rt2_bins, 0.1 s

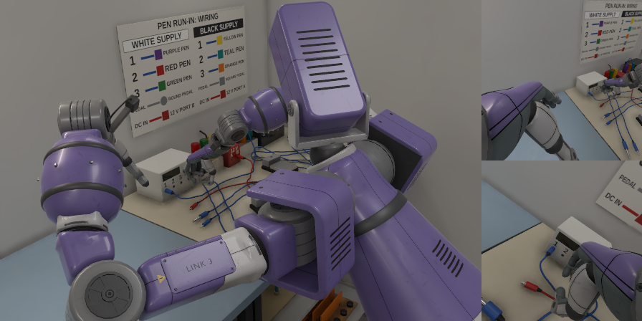R 610 -127 854, 1 8 -100, 99 12 2, 11, tips 18 29 106, 18 66 107, 6 43 75, -10 40 66. L 451 232 1077, -8 -49 -87, -99 17 0, 96, tips 15 12 123, 21 -106 124, 4 -106 125, -13 -107 122. Base. Camera -259 741 1456, 58 -71 -40, -79 -62 -5

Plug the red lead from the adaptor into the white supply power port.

0 127 129 123 128 128 130 225 128 128 128 128 128 128 128 128 128 128 128 128 128 128 128 128 128 128 0 128 128 128 128 128 128 128 128 128 128 128 128 128 128 128
